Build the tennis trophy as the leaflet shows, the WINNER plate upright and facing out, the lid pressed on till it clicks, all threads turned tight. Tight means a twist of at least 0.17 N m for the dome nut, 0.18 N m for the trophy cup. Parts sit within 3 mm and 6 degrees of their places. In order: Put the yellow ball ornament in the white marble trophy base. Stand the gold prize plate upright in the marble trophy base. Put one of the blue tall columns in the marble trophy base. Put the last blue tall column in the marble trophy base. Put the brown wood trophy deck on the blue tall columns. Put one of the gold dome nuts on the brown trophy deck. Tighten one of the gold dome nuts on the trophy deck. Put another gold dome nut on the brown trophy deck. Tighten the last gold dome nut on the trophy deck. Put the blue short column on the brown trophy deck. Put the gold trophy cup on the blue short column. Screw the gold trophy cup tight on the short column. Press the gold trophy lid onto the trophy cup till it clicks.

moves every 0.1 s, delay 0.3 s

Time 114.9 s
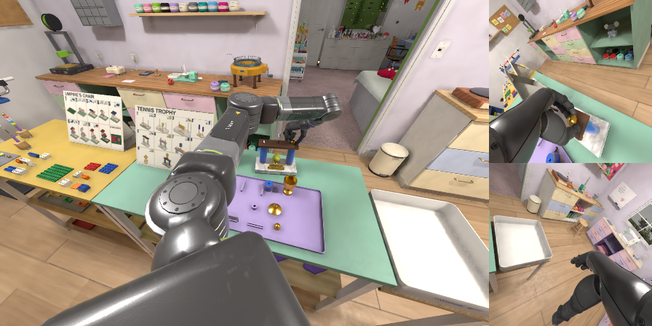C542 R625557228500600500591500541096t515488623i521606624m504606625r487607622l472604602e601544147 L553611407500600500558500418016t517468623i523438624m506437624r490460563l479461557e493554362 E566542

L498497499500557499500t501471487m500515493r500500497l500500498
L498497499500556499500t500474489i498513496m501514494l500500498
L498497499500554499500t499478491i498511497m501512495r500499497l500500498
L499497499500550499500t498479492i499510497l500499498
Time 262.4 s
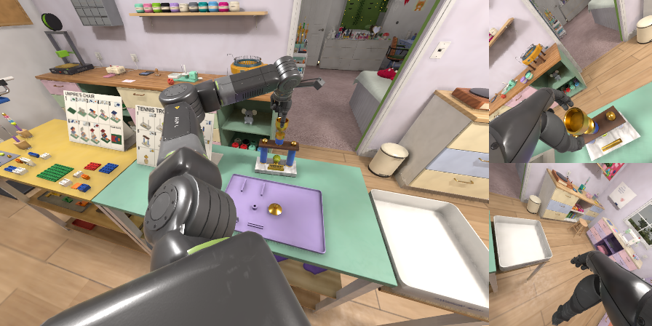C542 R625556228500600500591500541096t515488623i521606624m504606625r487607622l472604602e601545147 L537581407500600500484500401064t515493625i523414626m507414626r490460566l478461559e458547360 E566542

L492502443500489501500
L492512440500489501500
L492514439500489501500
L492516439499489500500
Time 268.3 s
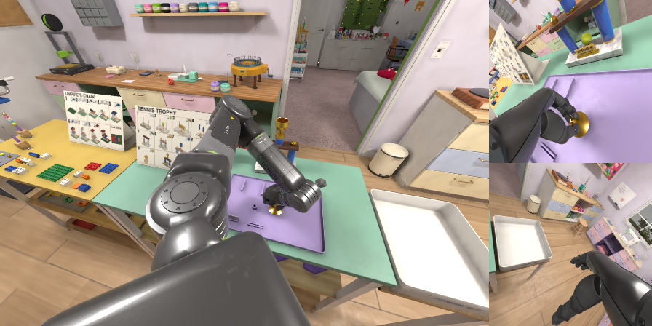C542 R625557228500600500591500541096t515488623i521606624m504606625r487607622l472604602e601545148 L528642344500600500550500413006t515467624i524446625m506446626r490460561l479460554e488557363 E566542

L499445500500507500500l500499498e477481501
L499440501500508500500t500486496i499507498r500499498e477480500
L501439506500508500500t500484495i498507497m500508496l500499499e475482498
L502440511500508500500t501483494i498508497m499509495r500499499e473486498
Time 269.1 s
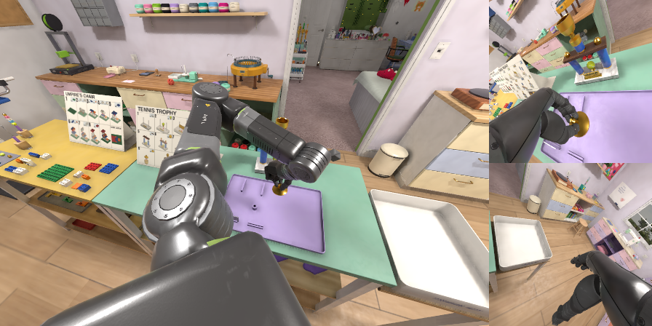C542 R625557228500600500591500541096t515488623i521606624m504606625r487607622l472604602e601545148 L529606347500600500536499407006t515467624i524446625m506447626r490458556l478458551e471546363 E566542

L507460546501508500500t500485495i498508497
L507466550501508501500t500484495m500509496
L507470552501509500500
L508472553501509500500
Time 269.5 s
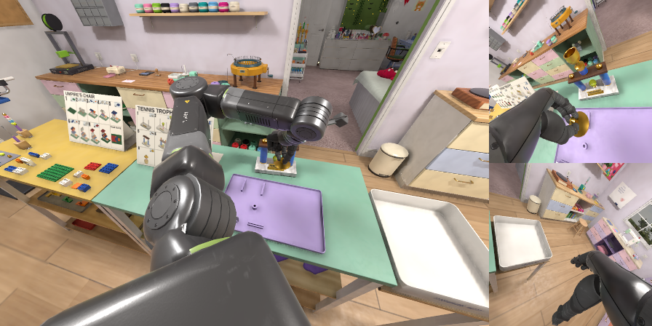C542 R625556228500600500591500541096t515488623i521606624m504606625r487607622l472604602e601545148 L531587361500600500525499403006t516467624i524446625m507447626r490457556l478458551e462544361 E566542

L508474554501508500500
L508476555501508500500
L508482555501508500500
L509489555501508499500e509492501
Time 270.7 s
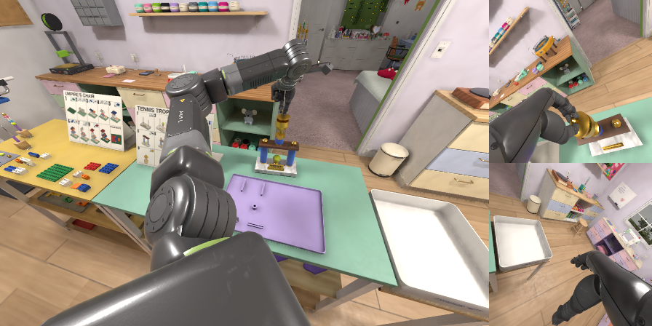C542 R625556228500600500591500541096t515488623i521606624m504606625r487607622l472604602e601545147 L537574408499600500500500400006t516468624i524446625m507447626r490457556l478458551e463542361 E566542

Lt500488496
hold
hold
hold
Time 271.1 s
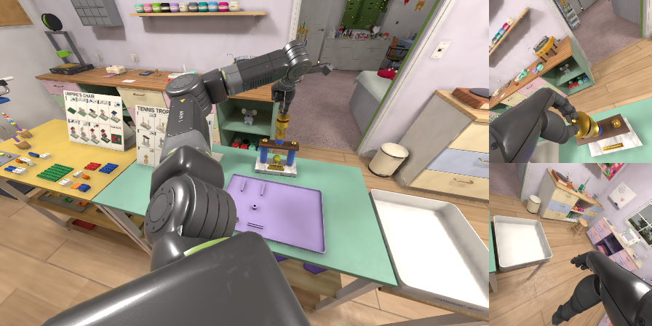C542 R625556228500600500591500541096t515488623i521606624m504606625r487607622l472604602e601545147 L537575408500600500500500400007t515468625i524446625m507447626r490457556l478458551e463542361 E566542

hold
L500498498
hold
hold
L500498498
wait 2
L500500498501500501500
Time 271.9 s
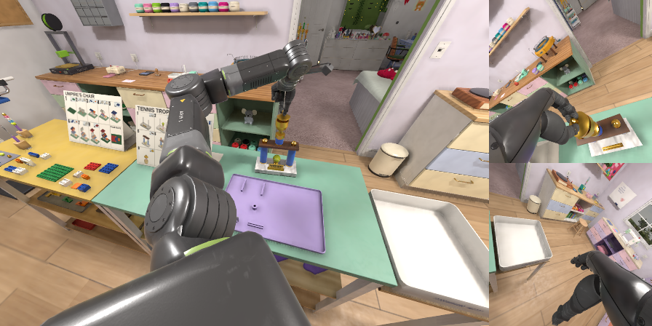C542 R625556228500600500591500541096t515488623i521606624m504606625r487607622l472604602e601545147 L537574408500600500500500400007t515468624i524446625m507447626r490457556l478458551e463542361 E566542

L500502499504500502500
L499504499504500503500
L499505499503500502500
L499505499
L500505499501500500500
L500505498
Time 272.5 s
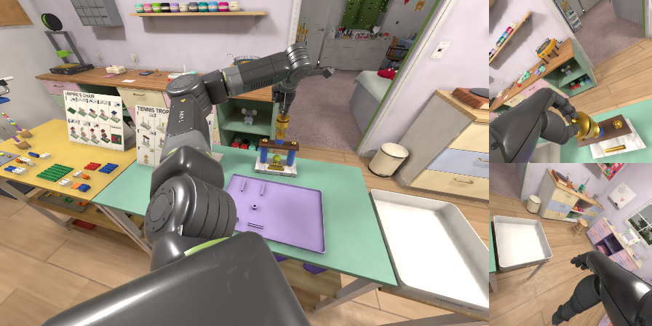C542 R625556228500600500591500541096t515488623i521606624m504606625r487607622l472604602e601545147 L537576408497600504500504400007t515468624i524446625m507447626r490457556l478458551e463543361 E566542

L500505498
L500505498t499487496
L500508499500500501500t500485496i499506498
L500510499t500483494i498507497m499508496
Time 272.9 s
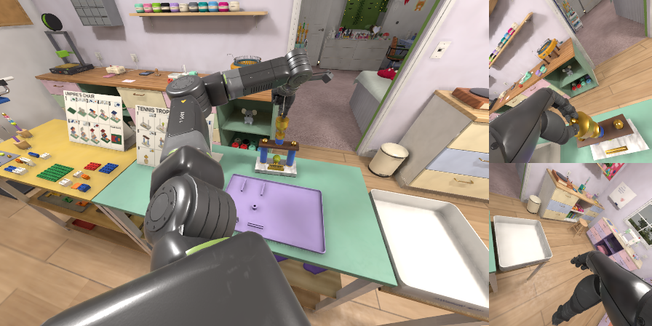C542 R625556228500600500591500541096t515488623i521606624m504606625r487607622l472604602e601545147 L537578408497600505500505400007t515468624i524446625m507447625r490457556l478458551e463543361 E566542

L500512499
L500512499
Lt502483494m499510496
hold
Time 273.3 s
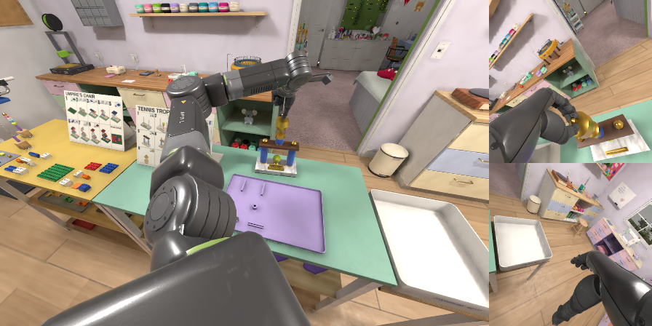C542 R625556228500600500591500541096t515488623i521606624m504606625r487607622l472604602e601545148 L538578409497600506500506400006t515467624i524446625m507446625r490457556l478458551e463544361 E566542

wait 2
L500509499
L500507499
L500505499
L500503499
L500501499
L500499499
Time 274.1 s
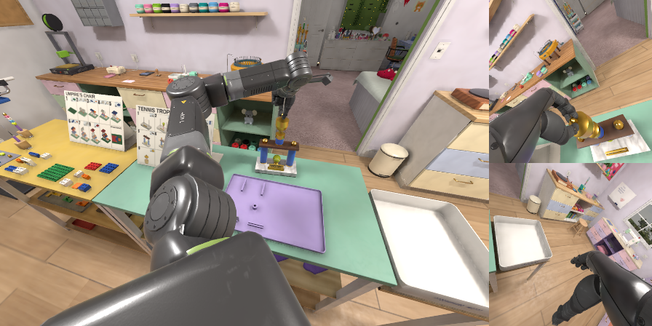C542 R625556228500600500591500541096t515488623i521606624m504606625r487607622l472604602e601545148 L537578409496600506500506400006t515467624i523446625m507446625r490457556l478458551e463544361 E566542

L500497499
L500495499
Lt501486496i499506498m499508497
Lt501487496
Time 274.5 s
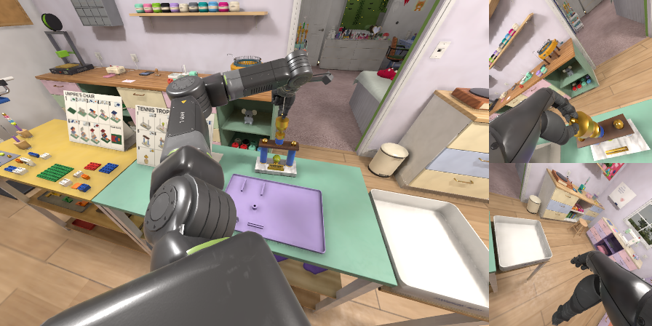C542 R625556228500600500591500541096t515488623i521606624m504606625r487607622l472604602e601545148 L537578408496600506500506400006t515467624i523446625m507446625r490457556l478458551e463543361 E566542

Lt501484495m499508496
Lt501482494i498507497m499509495
L500498498
hold
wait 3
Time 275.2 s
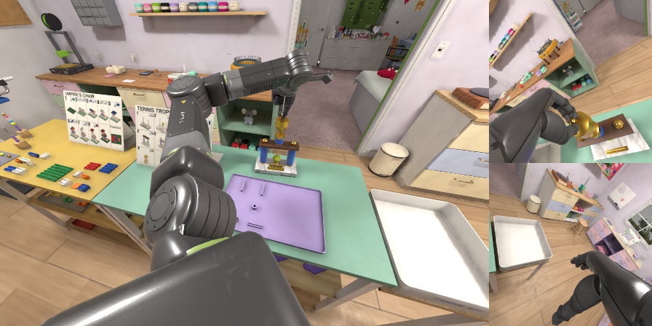C542 R625556228500600500591500541096t515488623i521606624m504606625r487607622l472604602e601545147 L537578408496600505500505400006t515467624i523446625m506447625r490457556l478458551e463543361 E566542

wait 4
Lt501489497i499504498m500506497
L499496499t500498500i500501500m500501500
L499495499t500501500i500499500m500499500
Lt500501500i500499500m500499500
L500496498t500501499i500498499m500498499
Lt500502500i500497500m500497500
Lt500507500i500490500m500489500r500502502l500501502
Lt500511500i500485500m500483499r500501504l501502503
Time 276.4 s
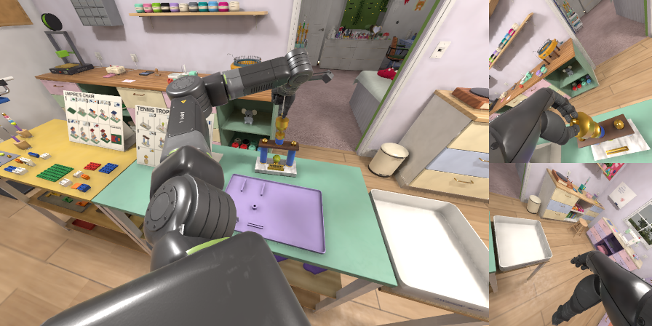C542 R625556228500600500591500541096t515488623i521606624m504606625r487607622l472604602e601545147 L537577408496600505500505400011t515470625i523444625m506445626r490457556l478458551e463543361 E566542

Lt500514500i500483500m500481499r500502507l501502506
Lt500509500m500487500l500501503
Lt500503500
Lr500500502l500500502
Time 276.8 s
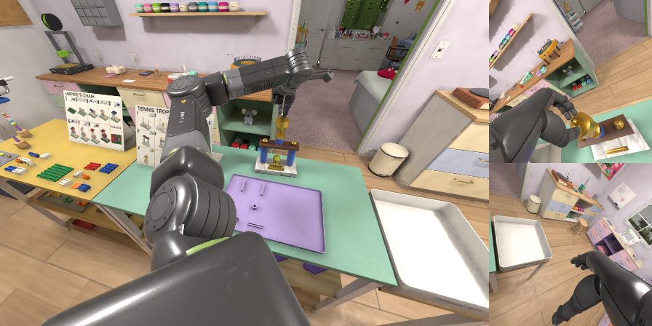C542 R625556228500600500591500541096t515488623i521606624m504606625r487607622l472604602e601545147 L537577408496600505500505400030t515478624i523432625m506432625r490458558l478460553e463543361 E566542

Lt500499500r500500502
hold
Lr500500502l500500502
hold
L500497499r500501501
Ll501501501
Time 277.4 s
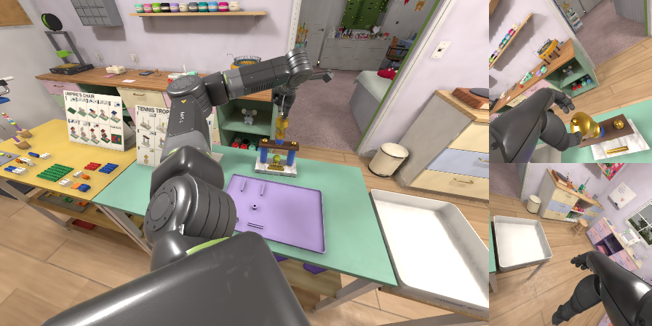C542 R625556228500600500591500541096t515488623i521606624m504606625r487607622l472604602e601545147 L537577408496600505500505400045t515483624i523424625m506423625r490459565l478460559e463543361 E566542

L500493498
L500487498
L498478494
L495471485
L490471473
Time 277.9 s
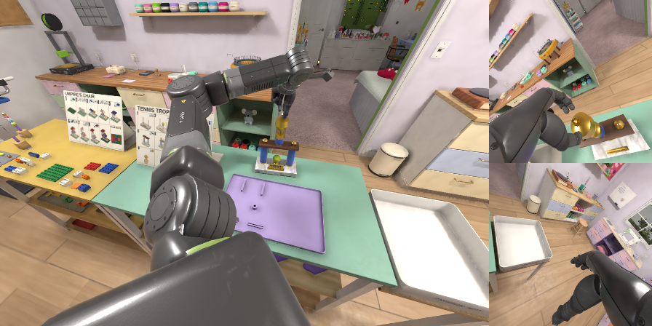C542 R625556228500600500591500541096t515488623i521606624m504606625r487607622l472604602e601545147 L537575408496600505500505400045t515483624i523424625m506423625r490460566l479461560e463543361 E566542

L486481461
L484492454
L483500453
L485504459
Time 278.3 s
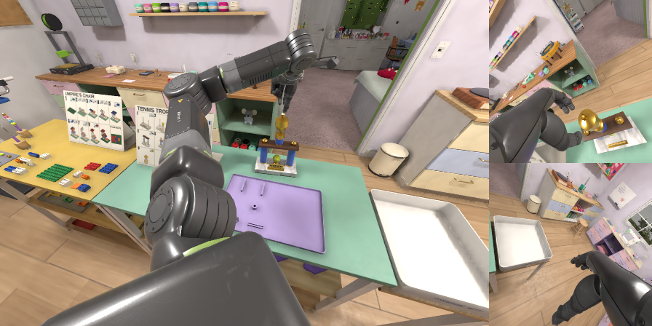C542 R625556228500600500591500541096t515488623i521606624m504606625r487607622l472604602e601545147 L534565400496600506500506400045t515483624i523424625m506423625r490460566l479461560e461543360 E566542

L489508470
L494509482
hold
hold
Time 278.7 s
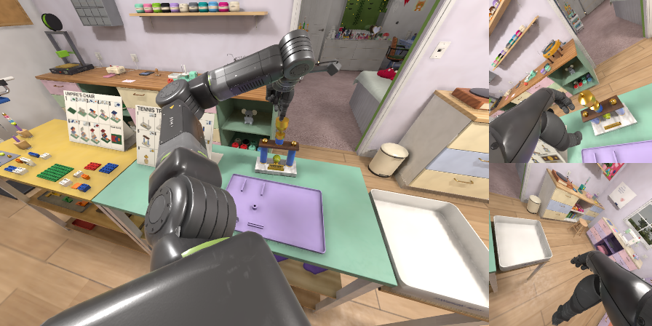C542 R625556228500600500591500541096t515488623i521606624m504606625r487607622l472604602e601545148 L528567383496600506500506400045t515483624i523424625m506423625r490460566l479461560e456546359 E566542

hold
hold
hold
hold
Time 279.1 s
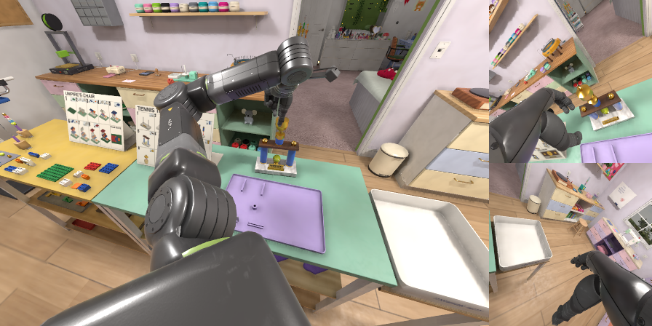C542 R625556228500600500591500541096t515488623i521606624m504606625r487607622l472604602e601545148 L528568382496600505500505400045t515483624i523424625m506423625r490460566l479461560e455547359 E566542

hold
hold
hold
hold
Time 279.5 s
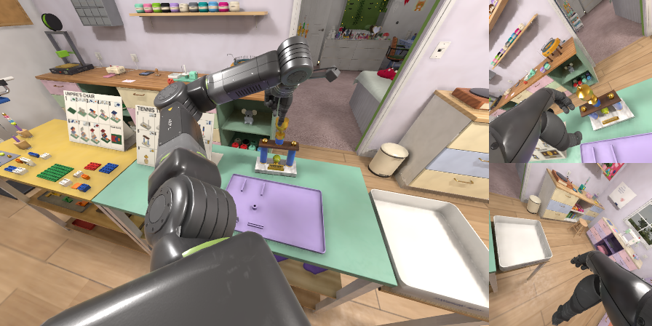C542 R625556228500600500591500541096t515488623i521606624m504606625r487607622l472604602e601545148 L528568382496600505500505400045t515483624i523424625m506423625r490460566l479461560e455547359 E566542

hold
hold
hold
hold
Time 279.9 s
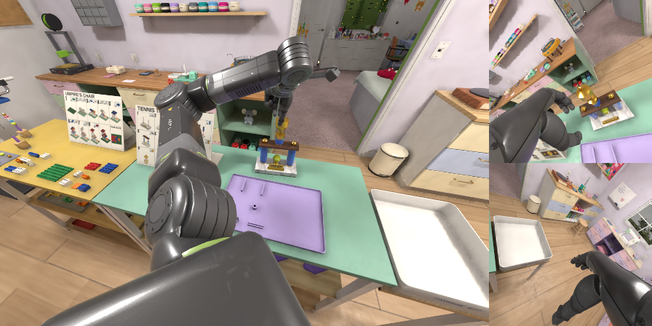C542 R625556228500600500591500541096t515488623i521606624m504606625r487607622l472604602e601545148 L528568382496600505500505400045t515483624i523424625m506423625r490460566l479461560e455547359 E566542

done
